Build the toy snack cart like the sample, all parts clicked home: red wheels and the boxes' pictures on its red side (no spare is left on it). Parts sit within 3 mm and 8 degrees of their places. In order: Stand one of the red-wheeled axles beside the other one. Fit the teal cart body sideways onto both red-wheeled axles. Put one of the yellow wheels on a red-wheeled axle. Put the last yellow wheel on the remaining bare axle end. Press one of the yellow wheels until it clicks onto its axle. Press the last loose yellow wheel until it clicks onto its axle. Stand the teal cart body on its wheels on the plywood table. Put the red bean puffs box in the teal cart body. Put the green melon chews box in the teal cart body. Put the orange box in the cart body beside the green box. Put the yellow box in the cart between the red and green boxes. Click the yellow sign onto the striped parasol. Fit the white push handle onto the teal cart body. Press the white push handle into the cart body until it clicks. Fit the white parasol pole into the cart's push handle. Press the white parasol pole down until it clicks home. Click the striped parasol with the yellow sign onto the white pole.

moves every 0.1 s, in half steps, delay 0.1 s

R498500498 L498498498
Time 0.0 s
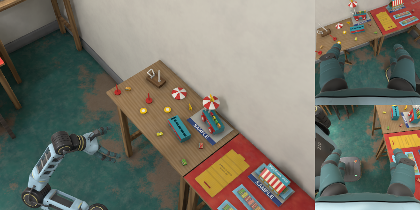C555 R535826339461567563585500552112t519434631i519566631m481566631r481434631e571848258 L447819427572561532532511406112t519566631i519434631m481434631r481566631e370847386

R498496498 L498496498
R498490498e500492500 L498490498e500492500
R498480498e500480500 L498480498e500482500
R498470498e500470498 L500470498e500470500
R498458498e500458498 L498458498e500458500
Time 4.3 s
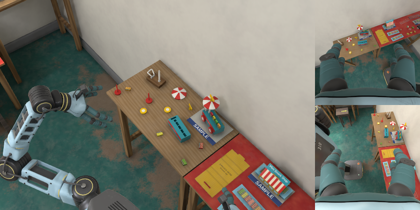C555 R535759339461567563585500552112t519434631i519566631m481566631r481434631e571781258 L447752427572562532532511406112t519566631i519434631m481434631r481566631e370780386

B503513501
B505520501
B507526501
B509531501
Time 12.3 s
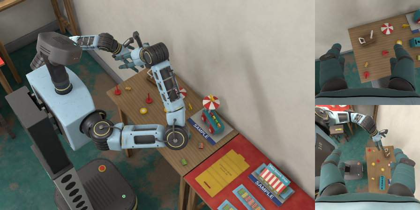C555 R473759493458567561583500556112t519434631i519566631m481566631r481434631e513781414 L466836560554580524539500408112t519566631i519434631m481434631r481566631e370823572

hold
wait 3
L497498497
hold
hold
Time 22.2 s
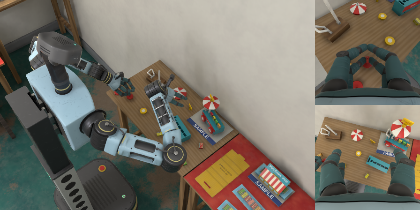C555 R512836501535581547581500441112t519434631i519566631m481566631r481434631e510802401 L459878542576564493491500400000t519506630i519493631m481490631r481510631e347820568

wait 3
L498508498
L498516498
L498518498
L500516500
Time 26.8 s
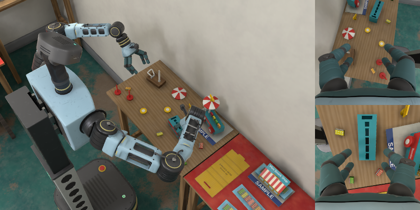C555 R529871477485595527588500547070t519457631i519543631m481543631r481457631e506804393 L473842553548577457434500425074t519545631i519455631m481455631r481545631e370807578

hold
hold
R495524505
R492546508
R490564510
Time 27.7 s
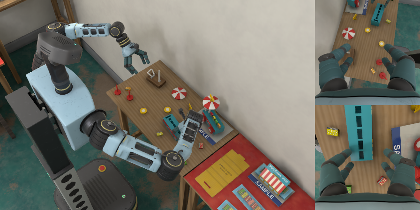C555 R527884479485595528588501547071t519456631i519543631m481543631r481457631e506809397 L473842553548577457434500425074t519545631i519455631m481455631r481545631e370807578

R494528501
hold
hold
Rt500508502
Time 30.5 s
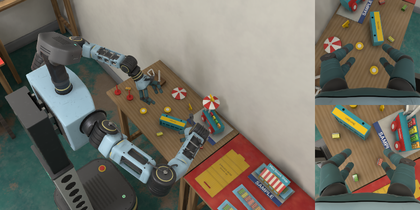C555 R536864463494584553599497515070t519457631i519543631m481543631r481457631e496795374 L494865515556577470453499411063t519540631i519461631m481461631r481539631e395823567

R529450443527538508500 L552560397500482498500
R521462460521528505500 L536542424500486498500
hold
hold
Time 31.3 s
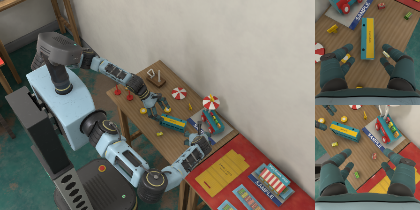C555 R540858456502576565600500497070t519457631i519543631m481543631r481457631e490789368 L501873501559576475462500408064t519540631i519460631m481460631r481540631e404829557

hold
R496498501
hold
hold
R496498499
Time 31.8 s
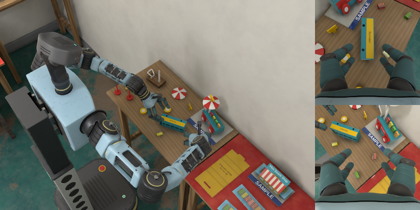C555 R540858456501576565600500498070t519457631i519543631m481543631r481457631e490789368 L501873501559576475461500408064t519540631i519460631m481460631r481540631e404829557

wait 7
L498500502
hold
hold
L507518495
L518538492
L523550489
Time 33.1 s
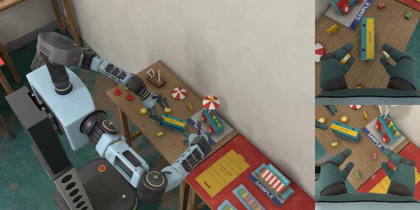C555 R540858456501576565600500498070t519457631i519543631m481543631r481457631e490789368 L502874501559576475461500408064t519540631i519460631m481460631r481540631e405830555

L523552491
L518550492
L516546493
L510532494
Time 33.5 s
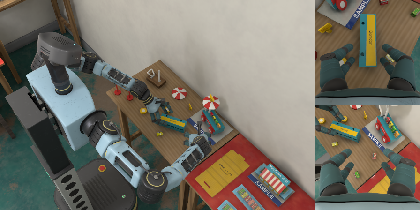C555 R540858456501576565600500498070t519457631i519543631m481543631r481457631e490789368 L506883500559577475461500408064t519540631i519460631m481460631r481540631e407833551

L503518497
hold
hold
hold
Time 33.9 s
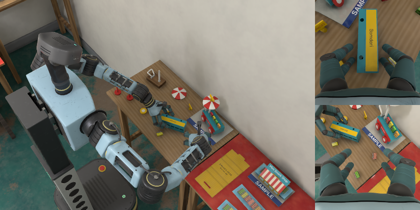C555 R540858456501576565600500498070t519457631i519543631m481543631r481457631e490789368 L507886499559576475461500408064t519540631i519460631m481460631r481540631e407834549

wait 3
Lt500488500i500512500m500512500r500488500
hold
Lt500488500i500512500m500512500r500488500
Lt500496500i500504500m500504500r500496500
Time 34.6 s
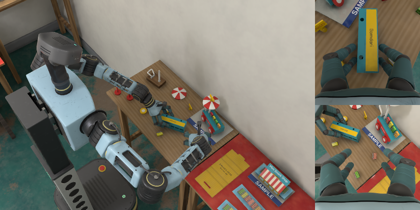C555 R540858456501576565600500498070t519457631i519543631m481543631r481457631e490789368 L507886499559576475461500408043t519529631i519470631m481470631r481530631e407834549

Lt500491498i500513497m500513497r500487497
Lt500496500i500505500m500505500r500495500
Lt500499500i500502500m500501500r500499500
L498498500t500488496i500519494m500519494r500481494
Lt500476490i500536483m500536483r500464483
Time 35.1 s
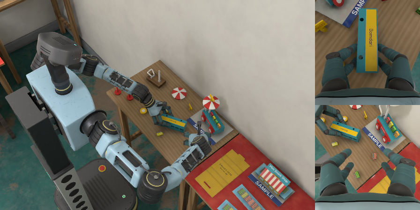C555 R540858456501576565600500498070t519457631i519543631m481543631r481457631e490789368 L507886499559576475462500408036t519526631i519474631m481474631r481526631e407834549

Lt500469486i500545474m500545474r500456474
Lt500471487m500544475r500457475
Lr500458476
L493484503
L486460509500502500500e497484522
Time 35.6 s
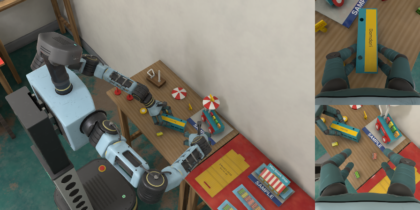C555 R540858456501576565600500498070t519457631i519543631m481543631r481457631e490789368 L507886499559576475461500408033t519524630i519475631m481475631r481524630e407834549

L468438522e482476543
L444428539500504500500e460470561
L425424553500504500500e437468572
L412424562500506500500e424464573
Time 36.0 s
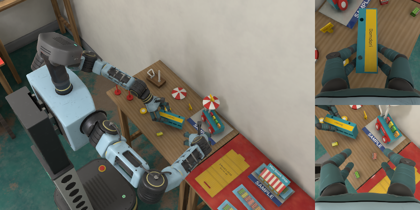C555 R540858456501576565600500498070t519457631i519543631m481543631r481457631e490789368 L502877503559577475460500408033t519524630i519475631m481475631r481524630e402829558

R481500518502498500500 L407430565e414462571
R456504551506496499500 L403442568500506500500e405460565
R430506583510494500500 L398458571e397460557
R416506600512492501500 L393476574500506502500e387458548
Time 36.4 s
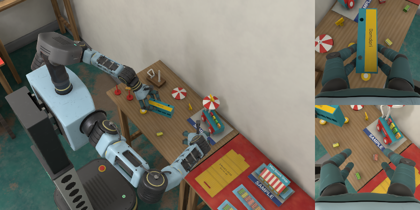C555 R537858460501575566600500499070t519457631i519543631m481543631r481457631e491790369 L487867514559576473458501409033t519524630i519475631m481475631r481524630e387823569

R410506607512492501500 L391488576500506502500e378454540
R408506608514492501500 L390494578500506500500e375448529
R408508608514490501500 L388498577500506500500e372442520
R408506608515490499500 L388500577500506500500e373434510
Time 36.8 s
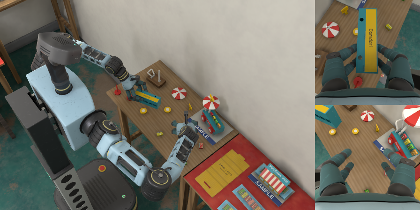C555 R523860478497571571600501503070t519457631i519543631m481543631r481457631e496796374 L470864526558576472455501411033t519524630i519475631m481475631r481524630e367816575

R408506608515490499500 L388500577
R408506608514492501500 L388500577500506502500
R410508609514492501500e533554571 L388498579
R410508607514492501500 L388498579500506500500
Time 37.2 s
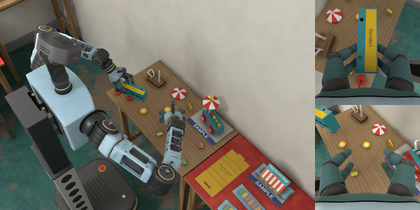C555 R509861496493565575600501509070t519457631i519543631m481543631r481457631e501804383 L453865539557577470453500412033t519524630i519475631m481475631r481524630e347804574

R410508607514490501500 L407498565
R408508606514490501500 L441498542
R425506588512492501500
R453504555
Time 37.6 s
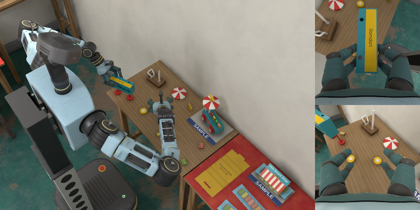C555 R494862514488559580599500514070t519457631i519543631m481543631r481457631e504815396 L439864548556576469451501413033t519524630i519475631m481475631r481524630e337795571

R478500524
hold
L498498498
hold
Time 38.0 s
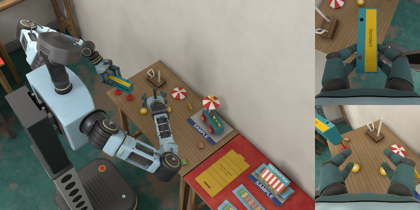C555 R490863519488557581599500515070t519457631i519543631m481543631r481457631e504817399 L439865549556576469451500413033t519524630i519475631m481475631r481524630e336795571

hold
hold
R500500498
R502500498 L501500496
hold
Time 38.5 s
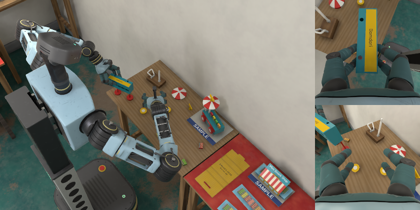C555 R490863519488557581599500515070t519457631i519543631m481543631r481457631e504817399 L439865549556576469451500413033t519524630i519475631m481475631r481524630e336795571

hold
hold
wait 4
L498510498500498498500
L497520495503498497500
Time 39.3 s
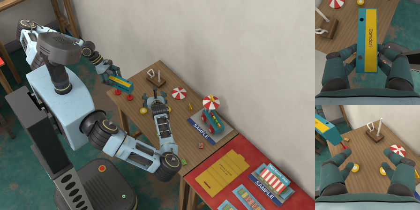C555 R490863519488557581599500515070t519457631i519543631m481543631r481457631e504817399 L439865549556576469451501413033t519524630i519475631m481475631r481524630e337795571

L497526495
L497522495
L500514492
L501506488
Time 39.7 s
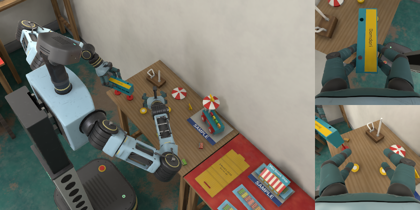C555 R490863519488557581599500515070t519457631i519543631m481543631r481457631e504817399 L439869548558576470452502413033t519524630i519475631m481475631r481524630e337797571

L503502488
Lt500472488i500544473m500544474
hold
L498498498
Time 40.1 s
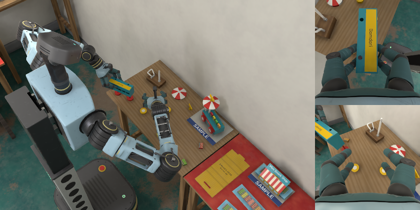C555 R490863519488557581599500515070t519457631i519543631m481543631r481457631e504817399 L439869547558576470451502413033t519524630i519475631m481475630r481524630e338797571

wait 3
L498498502
L497498503
L497500503
L498502502
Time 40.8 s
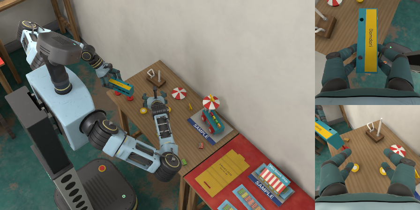C555 R490863519488557581599500515070t519457631i519543631m481543631r481457631e504817399 L439869548558576470452502413033t519524630i519475631m481475630r481524630e337797571

L498508498
L498512498
L498512498
hold
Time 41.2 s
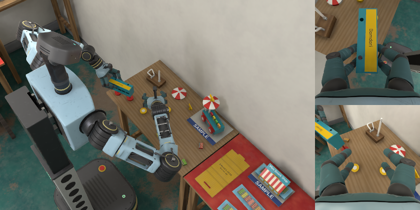C555 R490863519488557581599500515070t519457631i519543631m481543631r481457631e504817399 L439871548558576470451502413033t519524630i519475631m481475630r481524630e338798571

hold
hold
hold
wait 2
L500510498
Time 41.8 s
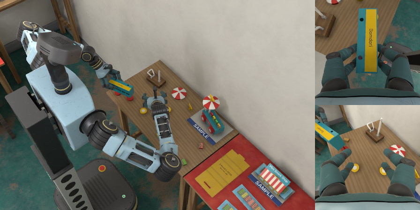C555 R490863519488557581599500515070t519457631i519543631m481543631r481457631e504817399 L439871548558576470451502413033t519524630i519475631m481475630r481524630e338798571

L500524498
L498536498
L498538498
L498540498
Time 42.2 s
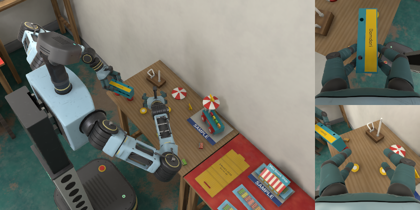C555 R490863519488557581599500515070t519457631i519543631m481543631r481457631e504817399 L439876548558576470452502413033t519524630i519475631m481475630r481524630e339800571

L498538498
L498534498
L498528498
L498522498
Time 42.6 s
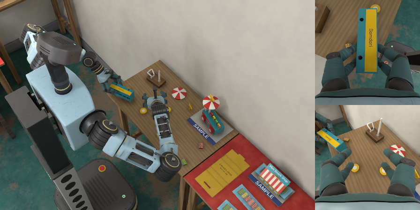C555 R490863519488557581599500515070t519457631i519543631m481543631r481457631e504817399 L439882548558576470452502413033t519524630i519475631m481475630r481524630e341803572

L498518498
hold
hold
hold
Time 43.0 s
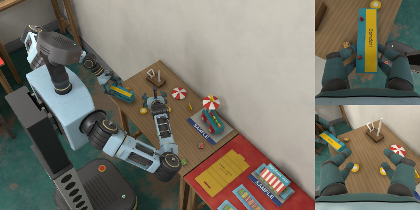C555 R490863519488557581599500515070t519457631i519543631m481543631r481457631e504817399 L439884548558576470451502413033t519524630i519475631m481475630r481524630e341804572

hold
R524494466494506499500 Lt500479493i500536483m500535483r500467485
R549488437486510499500 L498498500t500493498i500513496m500513496r500488496
R569484413480514498500 L498496500t500501500i500499500m500499500r500501500
R575482404478514499500 Lt500503500i500497500m500497500r500503500
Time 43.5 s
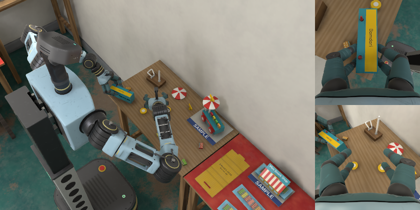C555 R495862513491561579599500512070t519457631i519543631m481543631r481457631e504812393 L439884548558576470451502413035t519525630i519474631m481474631r481525630e341804572

R575482402476514499500 L498494500t500504500i500495500m500495500r500504500
R578482401476516499500 L496490501t500515500i500485500m500485500r500515500
R576482400476516499500 L487470505t500515501r500515501
R573482406478514499500 L475444511t500511501i500490500m500490500r500511501
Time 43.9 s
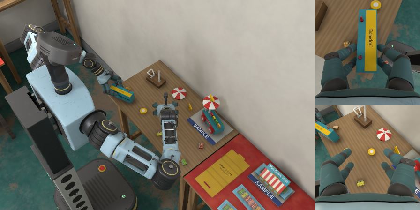C555 R507859497497570571600501503070t519457631i519543631m481543631r481457631e501803383 L439883548558576470452502413053t519534630i519466631m481466631r481533631e340803572

R552486432484510498500 L466424515m500496500
R529492461 L464420514
L473442510t500499500
hold
